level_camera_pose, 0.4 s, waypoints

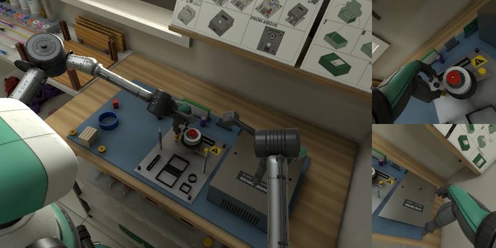R 222 552 367, 1 100 -1, 65 0 76, 96, tips 15 -12 123, 21 106 124, 4 106 125, -13 107 122, -28 104 102. L 10 746 649, 0 100 0, -52 0 -86, 34, tips 14 -23 125, 24 -71 125, 6 -72 126, -10 -40 66, -22 -39 59. Base. Camera 811, 3 75 66, 100 -4 0
R555638342501600499565500576096t500500500i500500500m500500500r500500500l500500500 L503686412500600500448500414034t500500500i500500500m500500500r500500500l500500500 B500500500

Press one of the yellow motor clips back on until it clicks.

L503688412500600500448500414034r500500499
